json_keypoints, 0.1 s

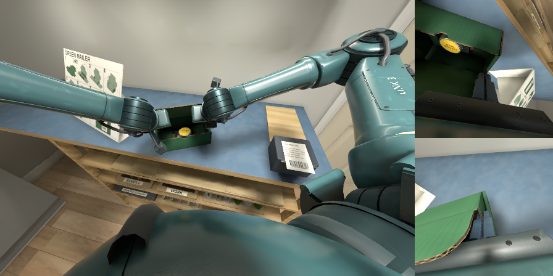R 495 -178 105, 69 -10 -72, -20 -98 -6, 2. L 521 0 107, 69 -10 -71, 10 99 -5, 2. Base. Head -22 46. Camera 104 -30 430, 65 -26 -72, -37 -93 0
{"right": {"points": [412.4, -166.0, 191.5, 497.1, -166.7, 105.7, 492.7, -188.4, 104.5]}, "left": {"points": [437.5, 12.1, 193.1, 521.6, 11.0, 106.8, 519.5, -11.1, 107.8]}, "base": [0.0, 0.0, 0.000], "head": [-0.380, 0.801]}

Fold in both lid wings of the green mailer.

{"right": {"points": [398.3, -163.6, 169.7, 492.5, -167.7, 94.9, 488.6, -187.3, 93.7]}, "left": {"points": [422.2, 15.1, 172.7, 516.4, 10.3, 97.8, 514.3, -9.6, 99.1]}, "base": [-0.1, 0.0, 0.000], "head": [-0.378, 0.799]}
